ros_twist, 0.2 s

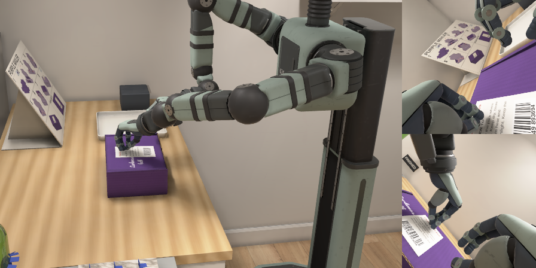R 507 -89 933, 57 15 -81, 79 14 59, 14, tips 13 26 104, 20 52 105, 5 53 105, -8 34 55. L 596 -15 898, 21 -22 -95, -66 69 -31, 0, tips 11 -38 101, 20 -41 105, 2 -42 105, -11 -43 102. Base. Camera 691 1383 1530, -20 -90 -39, -98 20 3

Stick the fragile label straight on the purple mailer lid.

right_twist: {linear: {x: 0.046, y: -0.178, z: 0.066}, angular: {x: -0.22, y: 0.43, z: 0.39}}
right_gripper: {position: 0.014}
right_thumb: {thumb_x: 0.000, thumb_y: 0.000, thumb_z: 0.000}
right_index: {index_x: 0.000, index_y: 0.000, index_z: 0.000}
right_middle: {middle_x: 0.000, middle_y: 0.000, middle_z: 0.000}
right_ring: {ring_x: 0.000, ring_y: 0.000, ring_z: 0.000}
left_twist: {linear: {x: -0.070, y: 0.003, z: 0.005}, angular: {x: 0.00, y: 0.00, z: 0.00}}
left_gripper: {position: 0.000}
left_thumb: {thumb_x: 0.000, thumb_y: 0.000, thumb_z: 0.000}
left_index: {index_x: 0.000, index_y: 0.000, index_z: 0.000}
left_middle: {middle_x: 0.000, middle_y: 0.000, middle_z: 0.000}
left_ring: {ring_x: 0.000, ring_y: 0.000, ring_z: 0.000}
cmd_vel: {linear: {x: 0.000, y: 0.000}, angular: {z: 0.00}}
